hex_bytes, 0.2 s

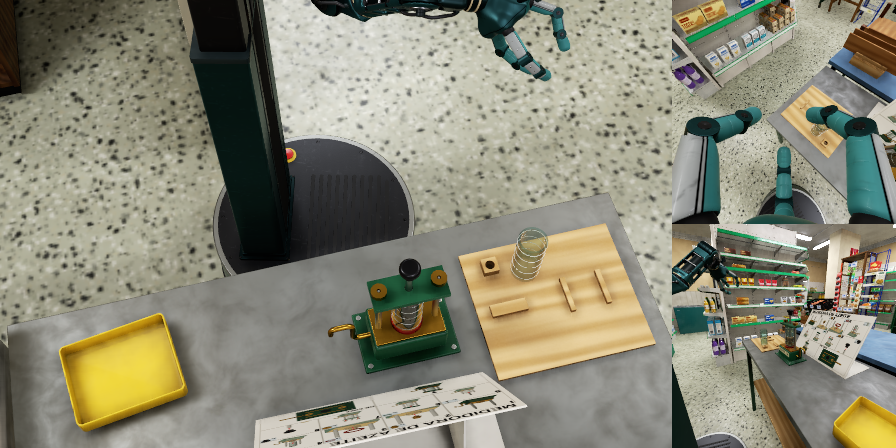R 295 1257 988, 65 64 -41, -73 39 -56, 60, tips 0 -39 152, 33 19 152, -33 19 152. Base. Camera 1668, -3 88 48, 100 4 0

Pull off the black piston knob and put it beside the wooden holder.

8008087FD8008008009728008008008008008008008008008BB7F6681
